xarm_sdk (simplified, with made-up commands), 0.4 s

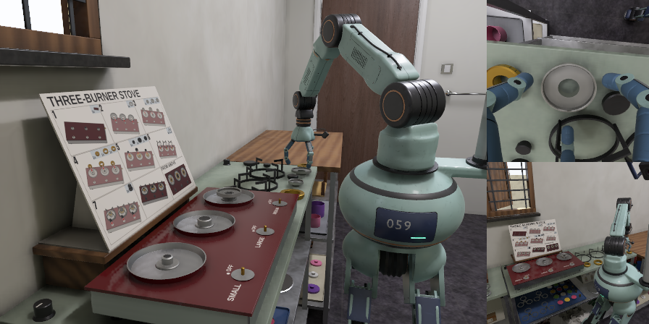R -488 -325 52, 0 0 -100, 91 -42 0, 92, tips 0 -55 147, 47 27 147, -47 27 146. Base. Camera 1058 -166 408, -94 -25 -23, -26 97 0
arm.set_servo_cartesian([-487.7, -325.2, 52.2, -179.9, 0.3, 65.0])
arm.set_gripper_position(553)
arm.move_thumb(0.0, -54.6, 146.6)
arm.move_index(46.6, 27.2, 146.6)
arm.move_middle(-47.1, 26.8, 146.3)
base.move(0.0, 0.0, 0.0)

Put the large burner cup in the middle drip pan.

arm.set_servo_cartesian([-487.1, -325.9, 28.0, -179.9, 0.3, 65.0])
arm.set_gripper_position(519)
arm.move_thumb(0.0, -49.6, 146.6)
arm.move_index(42.6, 24.2, 146.6)
arm.move_middle(-42.1, 24.8, 146.3)
base.move(-0.1, 0.0, 0.0)
